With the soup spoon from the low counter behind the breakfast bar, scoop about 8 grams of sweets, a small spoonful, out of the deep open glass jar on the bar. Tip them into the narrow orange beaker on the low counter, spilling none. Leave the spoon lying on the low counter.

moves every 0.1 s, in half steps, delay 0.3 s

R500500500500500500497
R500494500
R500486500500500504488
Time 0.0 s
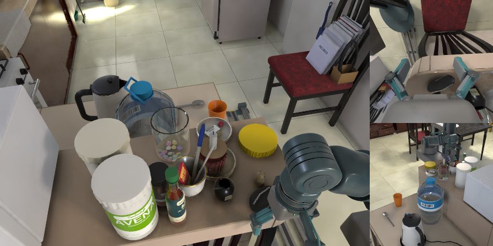C547 R546646312500600500402500482096e569598312

R502468499499500509500
R503450497497500514478
R504426499496500519500
R503410503496500523473
R502406510496500523500
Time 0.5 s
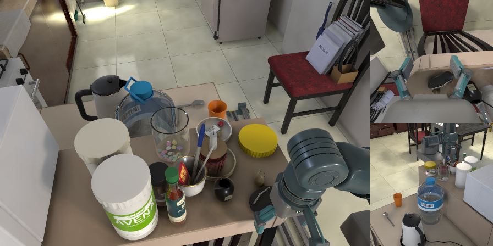C547 R546642311497600500402497482083e570597312

R501414513495500521491
R500434511498500516500
R499456509498500511500
R500474504
hold
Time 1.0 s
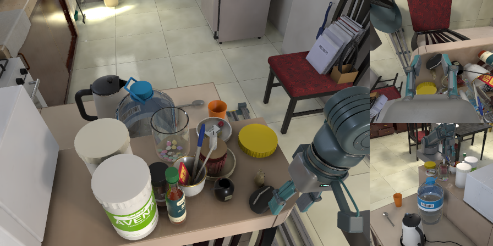C547 R546623313480598496404480483048e578582315

hold
hold
B501500500
B506500500
B515500500
B526501500
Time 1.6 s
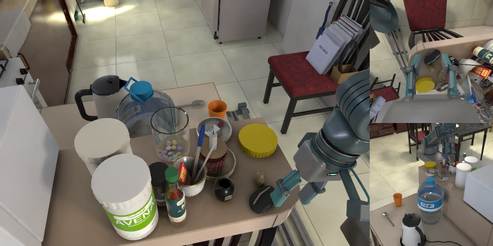C547 R546618314477597496404476483048e580578316

B536501500
B544500499
R501500504 B551501499
B558501500
B563501500
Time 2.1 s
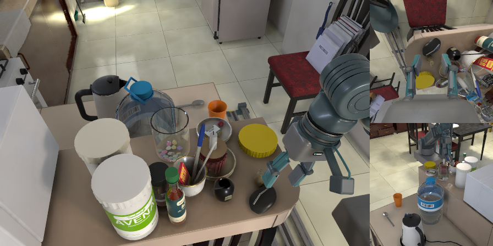C547 R544618326477597496404476483048e578578326

B565501499
B566501499
B567502500
B566501500
B562501499
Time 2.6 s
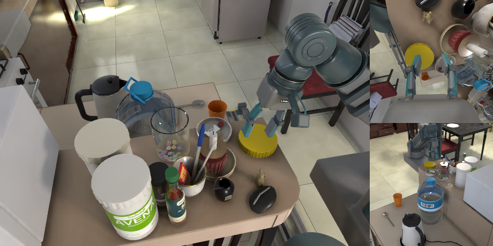C547 R538618359477597496404476483048e572578358

B557501499
B551501500
B544501500
R499500498 B535500500
B526501500
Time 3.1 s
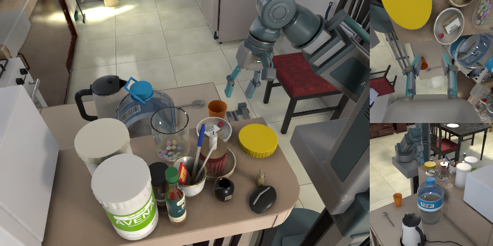C547 R531618393477597496404476483048e565578392

B516501500
B507500500
hold
hold
hold
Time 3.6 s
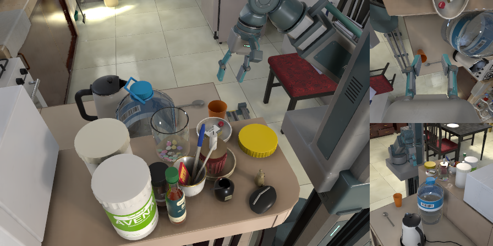C547 R528619408477597496404476483048e561578410

hold
hold
hold
R496506506500504500500
R490514513501508497500
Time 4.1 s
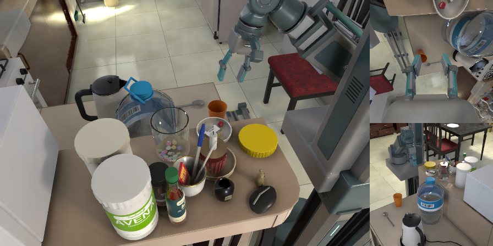C547 R528618408477597496404476483048e561578410

R478528526500518496500
R468542538500526494503
R458556553501536491500
R454564559501540491504
R449566563500544489500
R449568563498544490500
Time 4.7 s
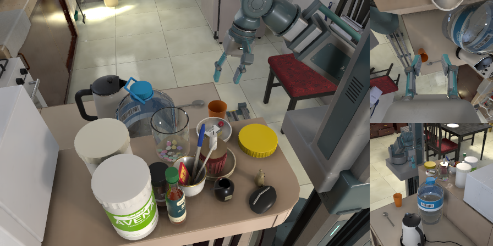C547 R525623412479598498403478493048e558581412

R450568565498544490500
R450568565499544492500
R448566565499544492500
R448564565497544493503
R448562565497544493500
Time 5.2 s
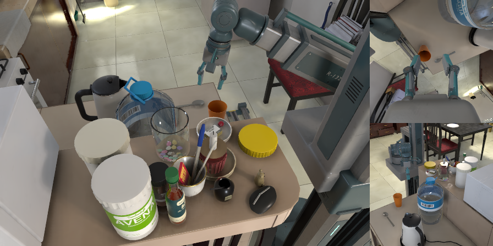C547 R514638426487599503404487525052e543592421

R446560566495544493500
R447556568495544493500
R446552571496544495497
R446548571496544495500
R446544571497544497494
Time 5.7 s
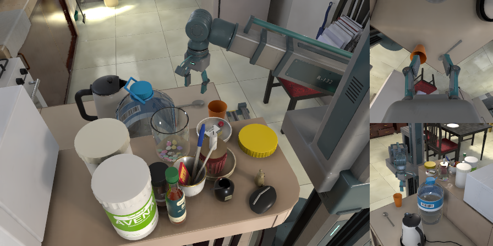C547 R502653441495600503418494557055e528603434

R444538571497544497500
R443532574497544499495
R443530574499544498500
R445532573500544500496
R451558562501540502500
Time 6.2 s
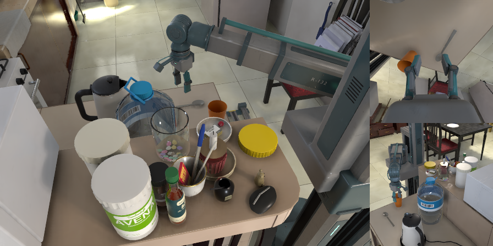C547 R489664457499600501442499582049e513611449

R461588550501534502500
R478612530500524500500
R489618515500516500500
R498608505500510500500
R500590500503506501500
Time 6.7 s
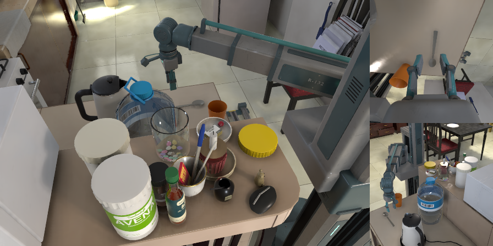C547 R478675472500600500472500596040e501621463

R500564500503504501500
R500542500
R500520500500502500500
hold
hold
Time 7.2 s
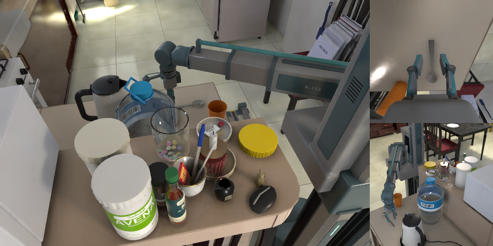C547 R476698474500600500480500598040e499640464

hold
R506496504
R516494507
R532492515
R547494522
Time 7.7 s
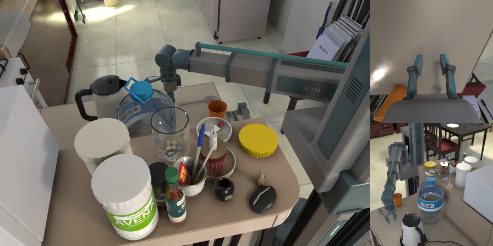C547 R476700474500600500481500598040e499642464

R555502526
R555512526
R542516520498500501500
R527514513
R514508508
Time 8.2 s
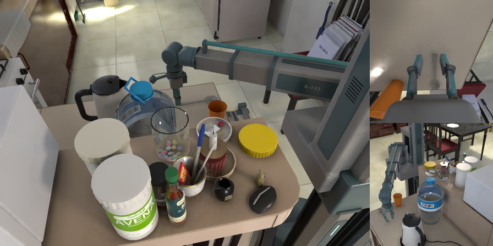C547 R484699477500600500481500598040e507641467

hold
hold
hold
R502504499502500499495
R504512500502498499491
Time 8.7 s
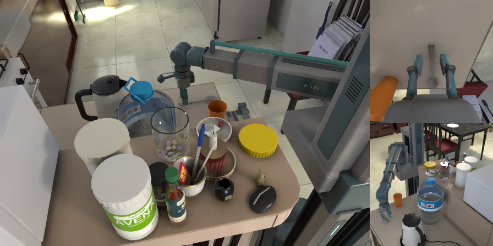C547 R490702480500600499481501598040e513643470

R507520502
R508526503
R505526502
R503520501
R500510500
hold
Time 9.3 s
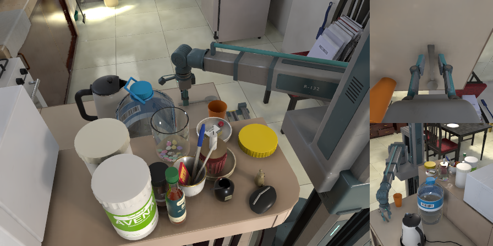C547 R491705481500600500480500598031e514646470

R500506500502500499469
hold
hold
R500506500500500500500
hold
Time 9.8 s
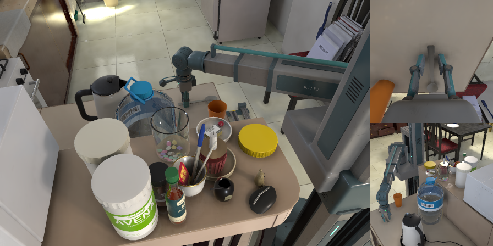C547 R491707481500600500480500598031e514648470

hold
hold
hold
hold
hold
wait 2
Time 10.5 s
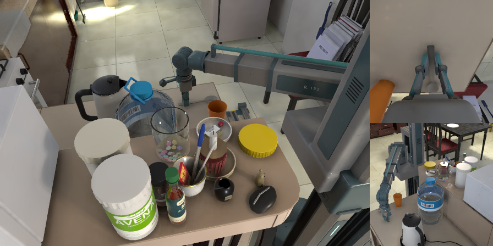C547 R492707481500600500480500598014e514648470

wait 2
R498500501
R498492501
R498482501
R499472498
R501466491500498500500
R501464480499494503500
R501450465498490507500
R503432452497486510500
R502416439496484512500
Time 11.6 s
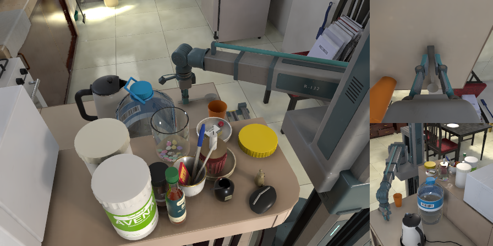C547 R491703480500600500480500598014e514644469

R503408432496480512500
R503404426494478513500
R503400426493476516500
R502398422491476516500
R500398423491474516500
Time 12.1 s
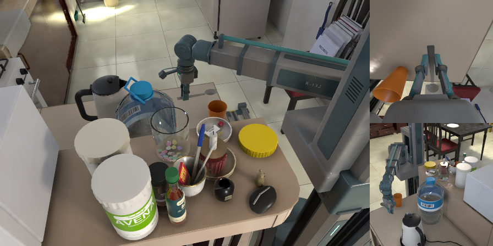C547 R492687469493600498469499595013e519631460

R499398421489472517500
R501398420488470518500
R500398418486470518500
R500398418485470517500
R498400417485468517500
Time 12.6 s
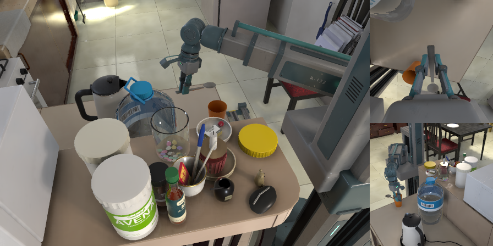C547 R492664452481598490451499587013e526613449

R497400415483468517500
R496402413483466517500
R496402413481468516500
R495404412480468514500
R495404410479468513500
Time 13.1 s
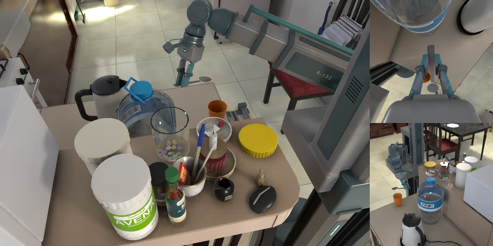C547 R492641433472593474432500573013e530596441

R494406408479466513500
R494406408479466513500
R494408408478468511500
R493408406478468509500
R494410403476468510500
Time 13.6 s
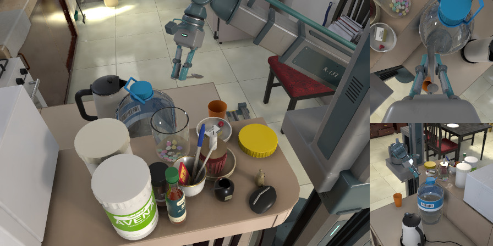C547 R491619413471584454416500554013e529581434

R494414402475470508500
R494416402477472507500
R493418400478472504500
R493422400478472504500
R494428402475474503500
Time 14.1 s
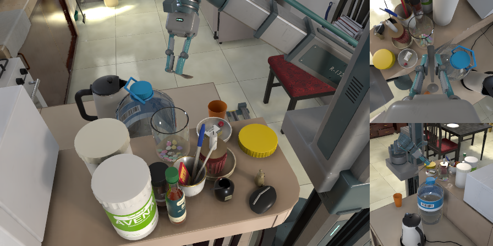C547 R490598391479573434405501531013e523569425

R494438402475476503500
R494448403475478503500
R495462405477482501500
R493476412477484501500
R496490429478488500500
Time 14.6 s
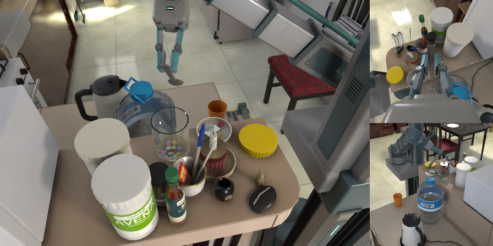C547 R488581369492559420401501510013e514560413

R497498448483490500500
R497500471
R499500487
hold
hold
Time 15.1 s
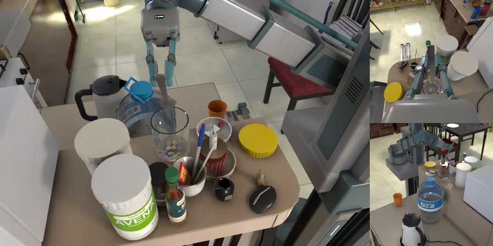C547 R487576350502545411400501498014e507562402

hold
R501508502498500501500
R503520503497498499500
R506542504494496500500
R509560507492496501500
R512580508489494500500
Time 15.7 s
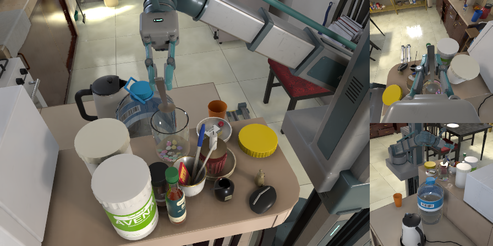C547 R487576349503543410400501497014e507563401

R513588510489494500500
R509586512
R507574512496496500500
R503554514
R500538511
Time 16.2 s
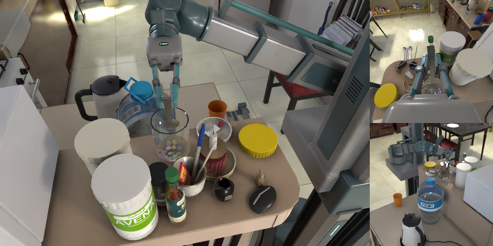C547 R489590350507537407400500493014e508579404

R499526509500500500500
R500520506498500501500
R500516504
R499512503496500500500
R498508501
